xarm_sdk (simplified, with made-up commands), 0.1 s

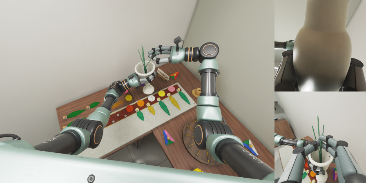R 603 -4 403, 13 96 -24, 99 -13 3, 0, tips 0 -3 144, 12 4 145, -12 4 146. L 625 -15 281, 46 -82 33, 89 45 -11, 45, tips 0 35 144, 12 -25 145, -12 -30 145. Base. Camera 125 7 823, 54 6 -84, 12 -99 0
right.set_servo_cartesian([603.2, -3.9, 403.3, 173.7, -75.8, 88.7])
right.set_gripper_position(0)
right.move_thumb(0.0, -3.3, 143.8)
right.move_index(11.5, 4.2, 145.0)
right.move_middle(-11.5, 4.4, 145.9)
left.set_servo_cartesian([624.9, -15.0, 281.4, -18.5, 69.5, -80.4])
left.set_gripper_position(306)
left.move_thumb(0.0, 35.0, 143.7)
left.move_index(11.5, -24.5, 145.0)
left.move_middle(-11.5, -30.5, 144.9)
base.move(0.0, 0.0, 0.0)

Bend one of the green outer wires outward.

right.set_servo_cartesian([601.8, -8.6, 400.9, 172.3, -78.4, 89.2])
right.move_thumb(0.0, 3.7, 140.8)
right.move_index(11.5, -0.3, 143.3)
right.move_middle(-11.5, -2.7, 142.7)
left.set_servo_cartesian([625.3, -14.7, 282.0, -19.2, 69.4, -81.1])
left.set_gripper_position(207)
left.move_thumb(0.0, 9.4, 137.7)
left.move_index(11.5, -13.4, 143.5)
left.move_middle(-11.5, -7.3, 138.8)
